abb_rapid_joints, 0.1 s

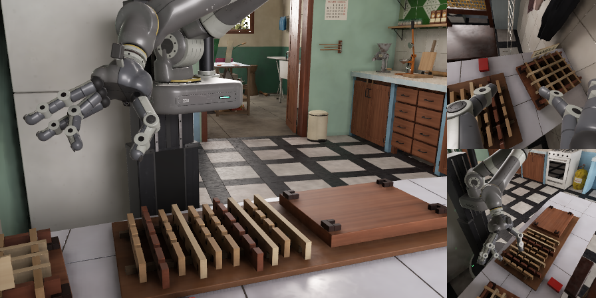R joints -33 59 -86 138 103 57 -20, 473 -343 237, 49 -47 -74, -56 -81 15, 84, tips 0 -62 176, 30 125 157, 0 46 178, -30 125 157. Torso joints 862. Base. Camera 1189 -522 415, -83 50 -26, 51 86 0
MoveAbsJ [-33.4,59.0,-86.2,138.0,102.8,57.0,-20.3], vmax, fine, tool0;
g_MoveTo 84.5;
Set_thumb [0.0,-61.9,175.9];
Set_index [30.3,124.5,156.9];
Set_middle [0.0,45.8,178.0];
Set_ring [-30.3,124.5,156.9];
Set_torso [861.6];
Set_base [0.0,0.0,0.0];

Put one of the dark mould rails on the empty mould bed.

MoveAbsJ [-30.2,58.4,-80.9,135.0,97.7,59.1,-22.6], vmax, fine, tool0;
g_MoveTo 65.0;
Set_thumb [0.0,-51.9,175.9];
Set_index [30.3,124.2,157.1];
Set_middle [0.0,33.8,178.0];
Set_ring [-30.3,124.2,157.1];
Set_base [0.2,0.0,0.0];
